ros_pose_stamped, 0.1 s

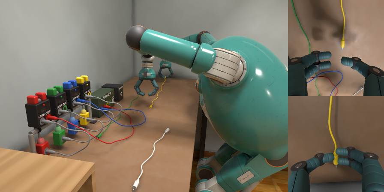R 435 -680 39, 1 -15 -99, 100 0 1, 3, tips 0 -12 129, 12 7 130, -12 10 130. L 434 -71 70, 0 14 -99, -100 1 0, 19, tips 0 19 130, 12 -18 131, -12 -18 131. Base. Camera 150 1046 414, 25 -93 -29, -97 -26 0
right_pose: {position: {x: 0.4349, y: -0.6797, z: 0.0387}, orientation: {x: 0.705, y: 0.706, z: -0.048, w: 0.058}}
right_gripper: {position: 0.0032}
right_thumb: {thumb_x: 0.0000, thumb_y: -0.0116, thumb_z: 0.1286}
right_index: {index_x: 0.0115, index_y: 0.0073, index_z: 0.1301}
right_middle: {middle_x: -0.0115, middle_y: 0.0100, middle_z: 0.1304}
left_pose: {position: {x: 0.4342, y: -0.0710, z: 0.0700}, orientation: {x: -0.703, y: 0.708, z: 0.050, w: 0.048}}
left_gripper: {position: 0.0195}
left_thumb: {thumb_x: 0.0000, thumb_y: 0.0190, thumb_z: 0.1297}
left_index: {index_x: 0.0115, index_y: -0.0175, index_z: 0.1308}
left_middle: {middle_x: -0.0115, middle_y: -0.0176, middle_z: 0.1308}
base: {forward: 0.0000, left: 0.0000, turn_left: 0.000}

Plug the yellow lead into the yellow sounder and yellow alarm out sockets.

right_pose: {position: {x: 0.4347, y: -0.6821, z: 0.0397}, orientation: {x: 0.705, y: 0.705, z: -0.050, w: 0.061}}
right_gripper: {position: 0.0000}
right_thumb: {thumb_x: 0.0000, thumb_y: 0.0026, thumb_z: 0.1193}
right_index: {index_x: 0.0115, index_y: -0.0047, index_z: 0.1231}
right_middle: {middle_x: -0.0115, middle_y: -0.0028, middle_z: 0.1230}
left_pose: {position: {x: 0.4342, y: -0.0708, z: 0.0699}, orientation: {x: -0.703, y: 0.708, z: 0.050, w: 0.048}}
left_thumb: {thumb_x: 0.0000, thumb_y: 0.0194, thumb_z: 0.1301}
left_index: {index_x: 0.0115, index_y: -0.0174, index_z: 0.1309}
left_middle: {middle_x: -0.0115, middle_y: -0.0181, middle_z: 0.1310}
